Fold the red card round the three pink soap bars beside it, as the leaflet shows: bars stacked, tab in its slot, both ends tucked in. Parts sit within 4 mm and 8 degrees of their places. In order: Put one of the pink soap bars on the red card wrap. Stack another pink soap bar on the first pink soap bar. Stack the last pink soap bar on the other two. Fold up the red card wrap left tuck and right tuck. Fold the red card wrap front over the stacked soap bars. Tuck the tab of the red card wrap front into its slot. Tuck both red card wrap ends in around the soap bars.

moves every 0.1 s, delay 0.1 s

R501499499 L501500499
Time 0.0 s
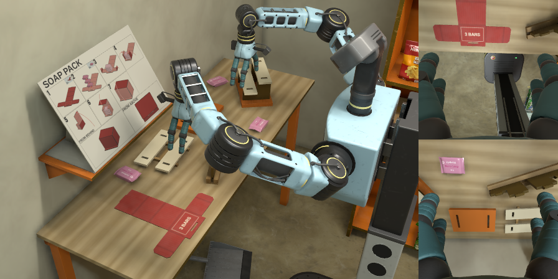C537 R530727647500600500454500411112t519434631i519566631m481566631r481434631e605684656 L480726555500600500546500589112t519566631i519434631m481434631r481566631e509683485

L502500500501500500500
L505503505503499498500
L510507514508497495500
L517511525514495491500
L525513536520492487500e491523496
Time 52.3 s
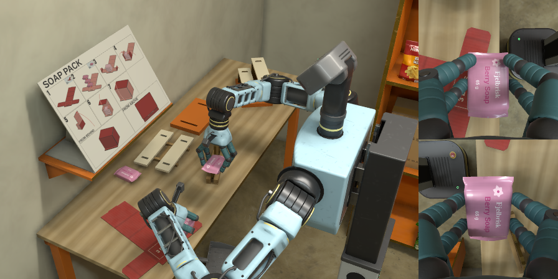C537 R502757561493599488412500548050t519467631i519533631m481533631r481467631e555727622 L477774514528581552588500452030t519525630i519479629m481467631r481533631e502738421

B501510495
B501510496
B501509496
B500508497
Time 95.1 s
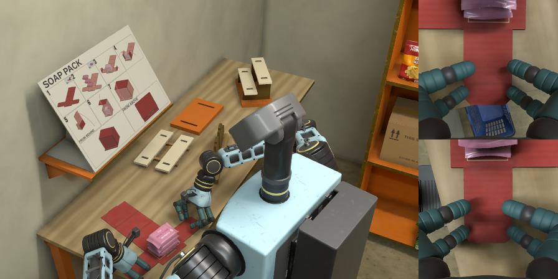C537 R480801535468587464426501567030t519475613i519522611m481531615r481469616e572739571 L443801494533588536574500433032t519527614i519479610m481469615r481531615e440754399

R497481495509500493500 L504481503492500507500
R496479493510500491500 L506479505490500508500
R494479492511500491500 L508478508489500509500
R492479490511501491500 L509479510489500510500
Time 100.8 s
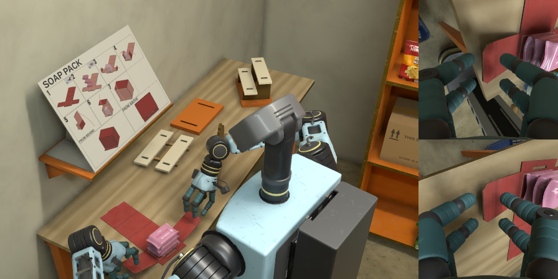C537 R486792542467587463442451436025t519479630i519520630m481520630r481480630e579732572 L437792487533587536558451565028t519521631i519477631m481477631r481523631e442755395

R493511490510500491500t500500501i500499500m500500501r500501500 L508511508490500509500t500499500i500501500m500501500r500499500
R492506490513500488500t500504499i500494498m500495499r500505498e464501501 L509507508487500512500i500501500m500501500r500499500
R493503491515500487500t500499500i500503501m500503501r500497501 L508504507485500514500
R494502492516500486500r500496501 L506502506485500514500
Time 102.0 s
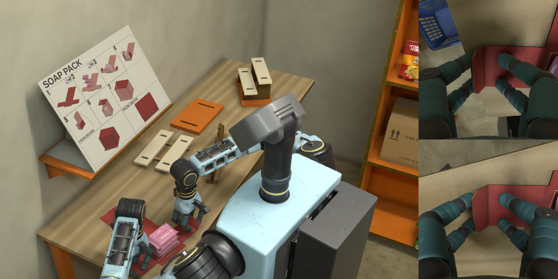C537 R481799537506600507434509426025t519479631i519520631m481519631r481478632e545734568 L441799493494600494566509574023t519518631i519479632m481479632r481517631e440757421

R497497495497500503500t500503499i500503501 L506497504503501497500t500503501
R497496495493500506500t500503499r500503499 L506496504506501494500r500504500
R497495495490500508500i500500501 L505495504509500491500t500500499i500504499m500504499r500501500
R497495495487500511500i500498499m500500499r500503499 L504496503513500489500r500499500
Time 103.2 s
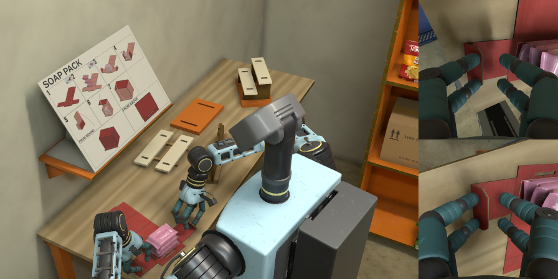C537 R479795534478595476437468430023t519481631i519520631m481520631r481481631e564735572 L444795495521595524563468571021t519520631i519483630m481482630r481520631e441758407

R504501502510500491500t500503499i500492498m500493498r500507498e480494500 L482481487502500499500i500498501
R499505498517500485500t500504499i500492498m500492498r500507498 L474475499504500499500i500501500r500496499
R498505498518500485500t500503501i500497501m500497501r500502501 L466474519509500497500t500496499i500506498m500505499r500491497
R500503500514500488500i500498502m500499502r500496502 L462479538515500495500t500496500i500502500m500500501r500497500
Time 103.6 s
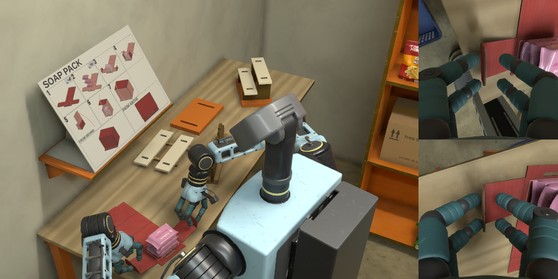C537 R481795536485597483435477427014t519485630i519515630m481515630r481486629e561734572 L437789491524593529562462569023t519520631i519481631m481483630r481519631e440755403

R502502502t500502501m500499501 L461488549518499493500t500499500i500503500m500501500r500497499
R504501503t500504501i500496501m500496501 L461499553519499493500t500498501i500501501m500500501r500500501
Rt500505500i500495500m500495500 L460510553519499493500t500499500i500502500m500502500r500498500
Rt500505500i500494500m500495500 L461517552519499494500t500496499i500506498m500507498r500493498
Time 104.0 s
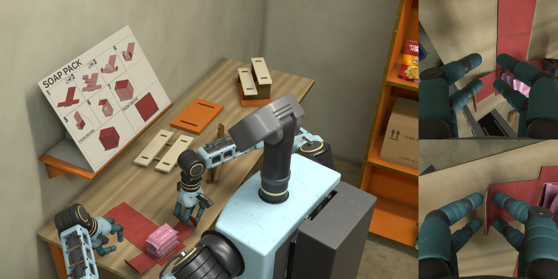C537 R481796537495600495434493426009t519487631i519513631m481513631r481483631e554733571 L423784507532583546558445560016t519517631i519485630m481485630r481515630e438755415

Rt500506500i500499500m500494500 L461521550519498494500t500499500i500501500m500501500r500499500
Rt500505500i500500499m500495500 L467519543517498495500t500496499i500505499m500504499r500495499
Rt500501499i500496498m500498499r500502499 L475515534513498497500t500501501i500499501m500499501r500501501
Rt500504498i500491497m500493497r500507498 L485510522509498499500t500500501i500497501m500497501r500504501
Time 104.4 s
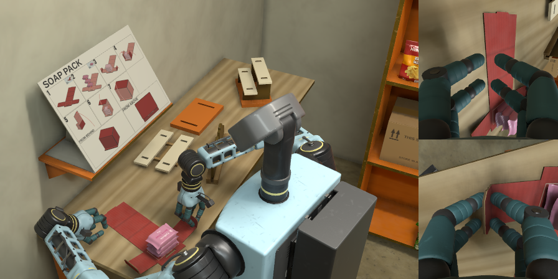C537 R481796537495600495434493426002t519493632i519510632m481509632r481483631e554733571 L409790525539567563551427546010t519514630i519488630m481489630r481511630e439753433

Rt500505497i500489496m500491495r500509497 L493505511t500501501
Rt500506497i500491497 Lr500503501
Ri500493498m500493497
Rm500495498 L501500500500500500500
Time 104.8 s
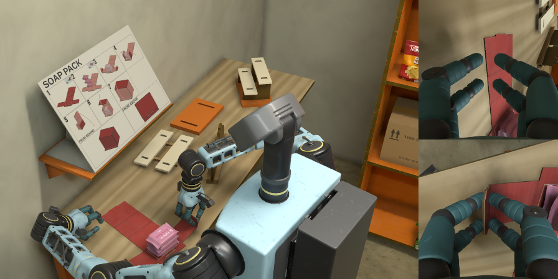C537 R482796537495600495434493426000t519492631i519507631m481507631r481489629e554733571 L405792531540561568549423541012t519514631i519486631m481486630r481514631e439750441

hold
hold
L501499499
hold
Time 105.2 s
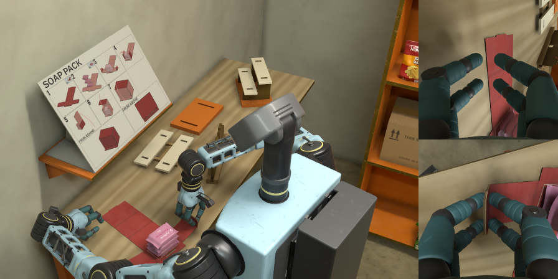C537 R482796537495600494434493426000t519492631i519507631m481507631r481490629e554733571 L405792532540561568549423541013t519515631i519486631m481486630r481515631e439749442

hold
R501498499502501502500t500508496i500490495m500492496r500504498 L502499501
R502497498503501503500t500514493i500482490m500483491r500513494 L503499502500501500500
R503497498504500504500t500519490i500474484m500475485r500520489 L504500504
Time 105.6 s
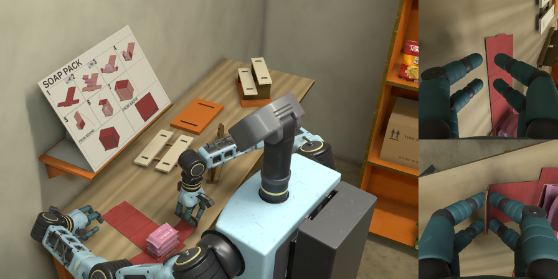C537 R482796537495600495434493426000t519492631i519507631m481507630r481490629e554733571 L405792532540561568549423541013t519515631i519486631m481486630r481515631e439749442

R503497498505500505500t500519490 L504500504
R503497498505500505500i500474484 L504500504500501500500
R502497497505500505500t500518490r500519489 L503500504
R502497497505500505500 L503499503500501501500
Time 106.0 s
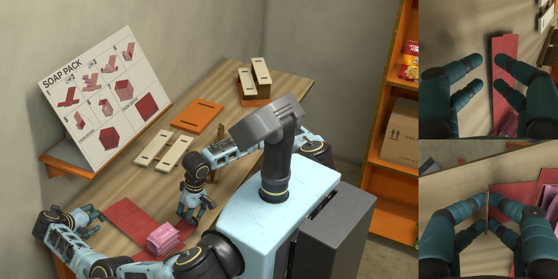C537 R482795537490600500434493425000t519493630i519506631m481505630r481491628e556733572 L406793533540561568550423540013t519515631i519486631m481486630r481515631e440748444

R502497497504500505500 L503500503500501501500
hold
hold
hold
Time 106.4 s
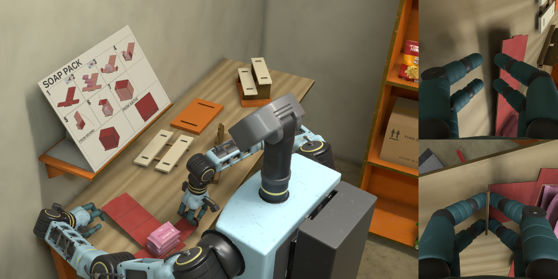C537 R483794536484599505434493425000t519494630i519506631m481505630r481491628e557733572 L407793535541562567551423539013t519515631i519486631m481486630r481515631e440747446

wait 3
L501498498
hold
hold
L502499498
hold
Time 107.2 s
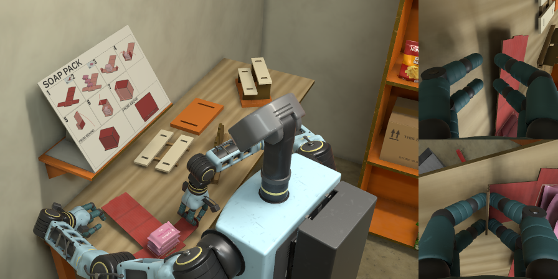C537 R483794536484599505434493425000t519494630i519506631m481505630r481491628e557733572 L407793535541562567551423539013t519515631i519486631m481486630r481515631e440747446

hold
L506499505500501500500
L510499512
L513498517500501500500
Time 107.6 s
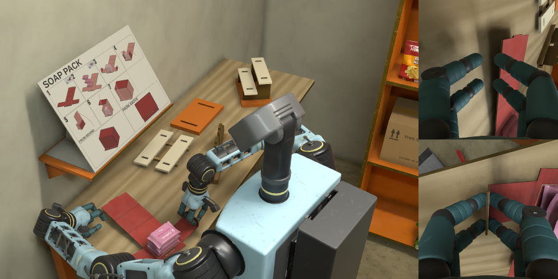C537 R483794536484599505434493425000t519494630i519506631m481505630r481491628e557733572 L407793535541562567551423539013t519515631i519486631m481486630r481515631e440747446

L513498517500501500500
L511501513
L508504509
Ri500473483m500478486 L507505506
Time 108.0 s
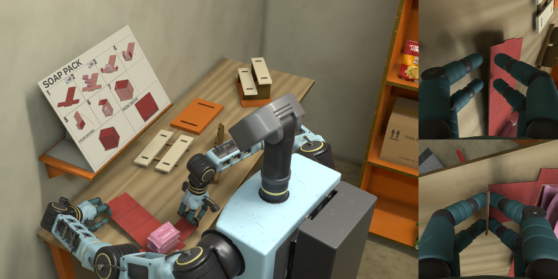C537 R483794536484599505434493425000t519494630i519506631m481505630r481491628e557733572 L411793541542562566551423539013t519515631i519486631m481486630r481515631e442744451

L509503507
L511499509
L513496510501501501500
R500500500499500499500 L511494507505503502500
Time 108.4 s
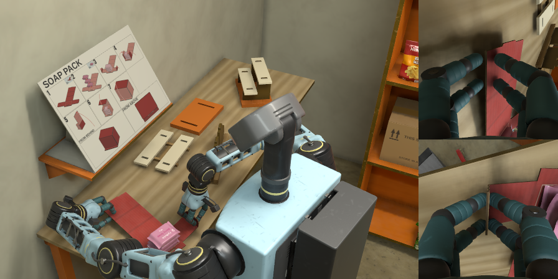C537 R483794536484599505434493425000t519494630i519506631m481505630r481491628e557733572 L413794544542562566551423539013t519515631i519486631m481486631r481515631e443743454

R500501501498500497500 L507493501509505504500
R499502501497500496500 L503492497511507505500
R498502501496500496500 L502492496512508505500
R498502501496500496500 L503492496512509505500
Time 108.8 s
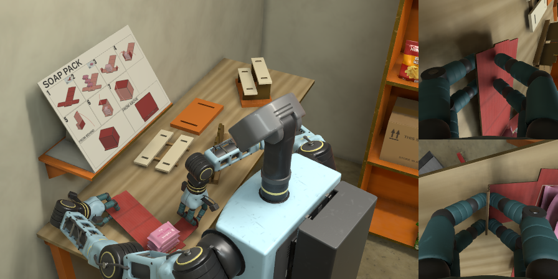C537 R482794536487599503434493425000t519494630i519506631m481505630r481491628e556733572 L416792546543558569556423529013t519515631i519485631m481486630r481515631e444746453

R499502501496500496500 L503493496513509505500
R499502501496500495500 L503492497513509505500
R499502501496500495500 L503493497512508504500
L503494497508505503500
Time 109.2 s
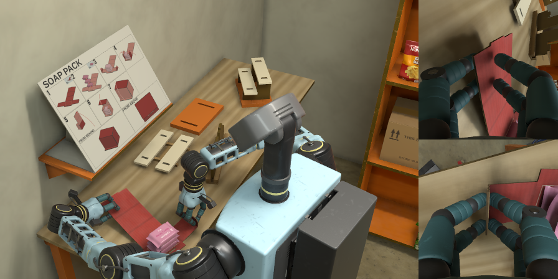C537 R482795537492600497434493425000t519494630i519506631m481505630r481492628e555733571 L417790545548549572563423511013t519515631i519485631m481486631r481515631e444746452

hold
hold
Li500502501
hold
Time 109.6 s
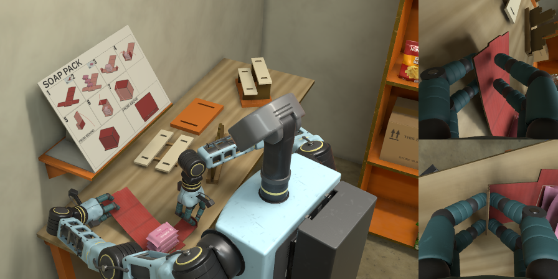C537 R482796537495600495434493426000t519494630i519506631m481505630r481492628e554733571 L417788545550546574565424503014t519515631i519484631m481486631r481515631e443746452

L502498498502501501500i500502500
L504492495511505507500
L507485492522509514500i500502499
L510481489529512519500
L511479488532513520500i500502499
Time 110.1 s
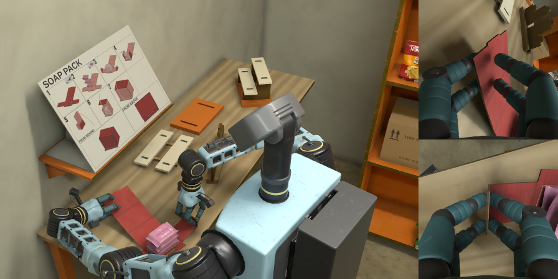C537 R482796537495600495434493426000t519494630i519506631m481505630r481492628e554733571 L418787545551542575569427495013t519515631i519485632m481486631r481515631e444750449

L512479487532513522500e504516483
L514479485531512523500
L517479483530510526500
L519479480529509527500
